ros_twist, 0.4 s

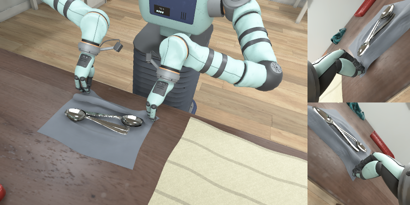R 563 -124 13, 0 0 -100, 100 0 0, 0, tips 12 35 105, 18 41 105, 3 39 105. L 573 106 14, 1 0 -100, -100 1 -1, 0, tips 12 -35 104, 17 -43 106, 4 -43 105. Base. Camera 1020 236 519, -69 -20 -70, -37 93 9

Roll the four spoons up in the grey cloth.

right_twist: {linear: {x: -0.036, y: -0.001, z: 0.000}, angular: {x: 0.00, y: 0.00, z: 0.00}}
right_gripper: {position: 0.000}
right_thumb: {thumb_x: 0.000, thumb_y: 0.000, thumb_z: 0.000}
right_index: {index_x: 0.000, index_y: 0.000, index_z: 0.000}
right_middle: {middle_x: 0.000, middle_y: 0.000, middle_z: 0.000}
left_twist: {linear: {x: -0.043, y: 0.002, z: -0.002}, angular: {x: 0.00, y: 0.00, z: 0.00}}
left_gripper: {position: 0.000}
left_thumb: {thumb_x: 0.000, thumb_y: 0.000, thumb_z: 0.000}
left_index: {index_x: 0.000, index_y: 0.000, index_z: 0.000}
left_middle: {middle_x: 0.000, middle_y: 0.000, middle_z: 0.000}
cmd_vel: {linear: {x: 0.000, y: 0.000}, angular: {z: 0.000}}
